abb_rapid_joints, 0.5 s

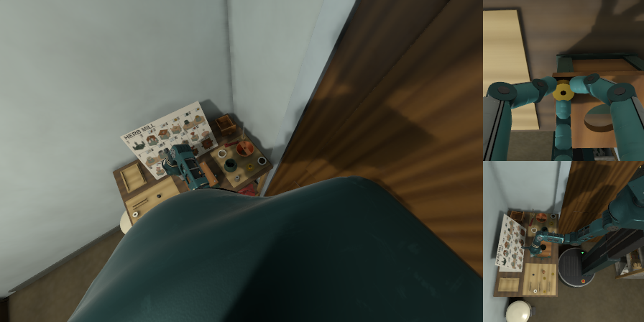R joints 1 18 77 36 -76 116, 522 52 909, 1 0 -100, -50 -87 0, 18, tips 0 -17 151, 15 9 151, -15 8 151. Torso joints 828. Base. Camera 83 -34 1702, 38 -25 -89, -55 -84 0
MoveAbsJ [1.3,18.4,77.3,35.5,-76.4,115.8], vmax, fine, tool0;
g_MoveTo 17.7;
Set_thumb [0.0,-17.4,151.1];
Set_index [14.9,8.6,151.1];
Set_middle [-14.6,8.4,151.2];
Set_torso [827.7];
Set_base [0.0,0.0,0.0];

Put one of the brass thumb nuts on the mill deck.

MoveAbsJ [-4.4,12.1,86.1,10.9,-57.8,162.9], vmax, fine, tool0;
g_MoveTo 2.8;
Set_thumb [0.0,3.5,140.1];
Set_index [-9.0,-9.4,133.1];
Set_middle [9.4,-8.6,134.2];
